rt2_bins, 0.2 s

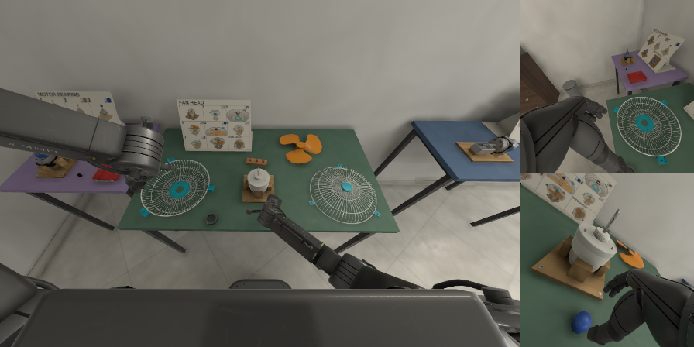R 470 -40 75, 8 4 -100, 95 -30 7, 56, tips 13 5 105, 20 73 106, 5 73 105, -8 34 55, -18 33 50. L 402 286 432, 48 -10 -87, 20 -95 22, 81, tips 13 10 103, 18 -89 104, 3 -89 105, -11 -90 102, -24 -88 86. Base. Head 0 54. Camera 126 1 820, 58 0 -81, 0 -100 0

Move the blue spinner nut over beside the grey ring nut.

0 127 130 123 125 133 129 77 128 128 128 128 128 128 128 128 128 128 128 128 128 128 128 128 128 128 128 128 128 0 128 128 128 128 128 128 128 128 128 128 128 128 128 128 128 128 128 128 128 128
